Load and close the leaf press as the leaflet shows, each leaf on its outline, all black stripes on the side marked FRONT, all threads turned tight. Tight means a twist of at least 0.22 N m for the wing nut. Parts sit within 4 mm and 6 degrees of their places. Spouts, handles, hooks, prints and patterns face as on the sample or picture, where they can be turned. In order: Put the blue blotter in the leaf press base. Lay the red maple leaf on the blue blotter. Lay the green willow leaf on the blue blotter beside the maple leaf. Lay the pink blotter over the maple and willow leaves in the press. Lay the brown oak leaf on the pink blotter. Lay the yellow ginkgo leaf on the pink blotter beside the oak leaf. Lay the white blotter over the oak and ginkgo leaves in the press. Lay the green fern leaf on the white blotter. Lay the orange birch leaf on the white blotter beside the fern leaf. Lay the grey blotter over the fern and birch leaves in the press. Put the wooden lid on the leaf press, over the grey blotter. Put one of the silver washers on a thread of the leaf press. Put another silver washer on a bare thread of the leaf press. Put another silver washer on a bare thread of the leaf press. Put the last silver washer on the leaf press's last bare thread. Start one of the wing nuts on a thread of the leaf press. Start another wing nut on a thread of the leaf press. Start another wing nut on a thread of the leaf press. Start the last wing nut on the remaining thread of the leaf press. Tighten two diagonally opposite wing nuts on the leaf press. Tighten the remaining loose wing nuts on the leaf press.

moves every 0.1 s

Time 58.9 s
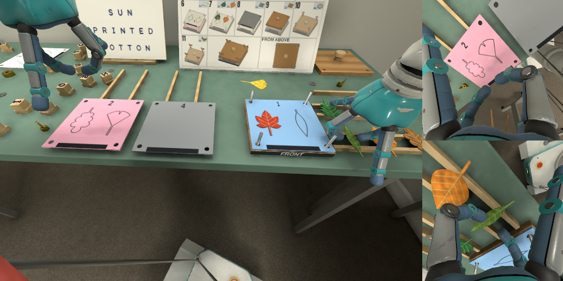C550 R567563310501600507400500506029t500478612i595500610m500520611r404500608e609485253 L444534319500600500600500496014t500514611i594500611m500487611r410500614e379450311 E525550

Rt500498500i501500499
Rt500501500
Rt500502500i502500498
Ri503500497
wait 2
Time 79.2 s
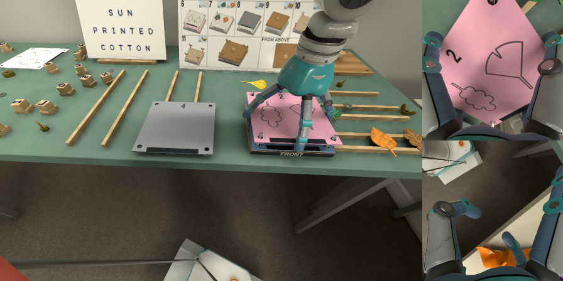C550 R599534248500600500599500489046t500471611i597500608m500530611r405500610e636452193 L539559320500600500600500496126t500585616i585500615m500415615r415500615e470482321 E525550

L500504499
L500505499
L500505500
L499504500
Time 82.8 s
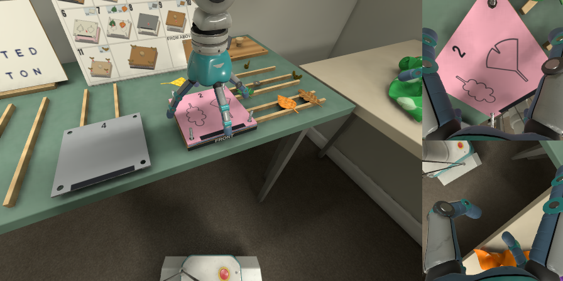C550 R581535295500600500594500533046t500471611i597500608m500530611r405500610e640454258 L498557328500600500592500539126t500590612i590500612m500410612r410500612e435482301 E500550

R486507538500499500500 L499456500
R483509546500498500500 L496448498
R482509550500498500500 L491445495
R480510551501498500500 L479450489
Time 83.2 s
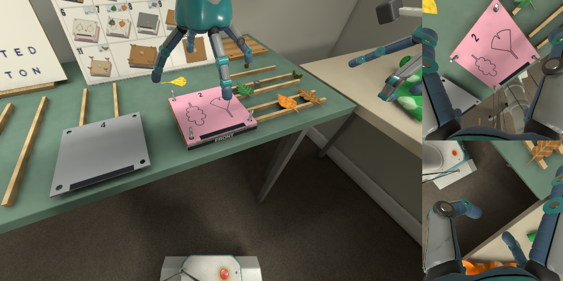C550 R573539315500600499594501535046t500471611i597500608m500530611r405500610e631459274 L495535327500600500592500539126t500590612i590500612m500410612r410500612e429469303 E500550

R480510552501498500500 L466460483e459472499
R480510552501498499500 L455476478e450480494
R481511551 L450488475e448488490
R484518544501499500500 L448496474
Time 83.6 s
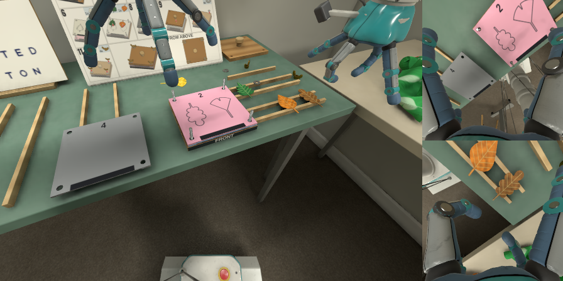C550 R564545337500600499593500537046t500471611i597500608m500530611r405500610e616465288 L476526318500600500592500539126t500590612i590500612m500410612r410500612e409460301 E500550

R488526533 L448499474
R494524520501499500500 L448497474
R498522507e487511505 L447499473
R500513501 L448499474
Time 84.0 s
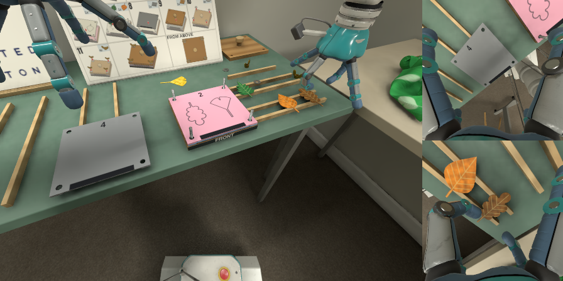C550 R562556345500600499592500538046t500471611i597500608m500530611r405500610e606474294 L453527307500600500592500539126t500590612i590500612m500410612r410500612e387458290 E500550

R500507499 L449499474
R500503499 L448500474
R500500499 L447499474
R500499499 L448499474
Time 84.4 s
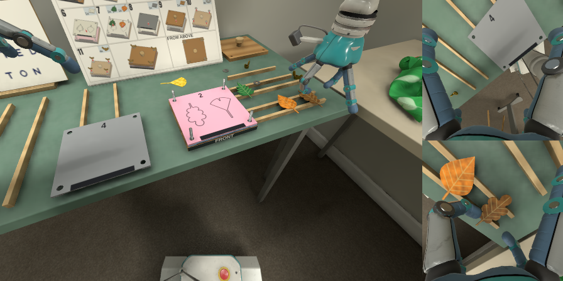C550 R562558345500600500592500538046t500471611i597500608m500530611r405500610e606475294 L430527296500600500592500539126t500590612i590500612m500410612r410500612e367454272 E500550

L450500475
L459506480
L470514485
L483516492
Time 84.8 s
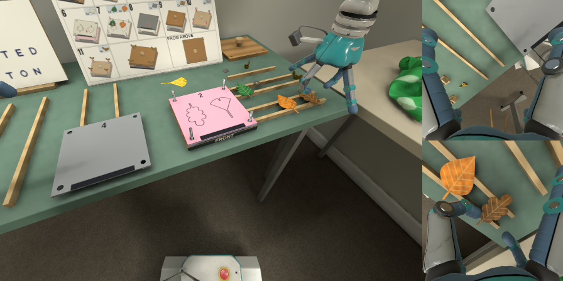C550 R562558345500600500592500538046t500471611i597500608m500530611r405500610e606476294 L414531288500600500592500539126t500590612i590500612m500410612r410500612e357451253 E500550

L493514497
L498508499
hold
hold
hold
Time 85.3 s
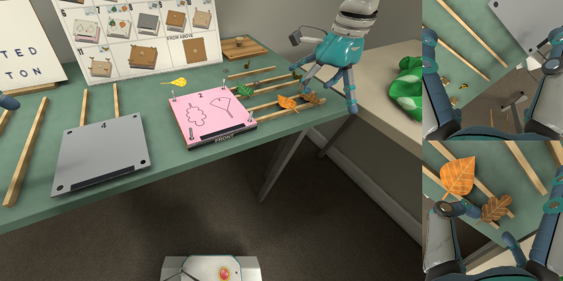C550 R562558345500600500592500538046t500471611i597500608m500530611r405500610e606476294 L413535288500600500592500539126t500590612i590500612m500410612r410500612e357452252 E500550

R498505499
R496512498
R497514498 L500498499500501500500
R499511499
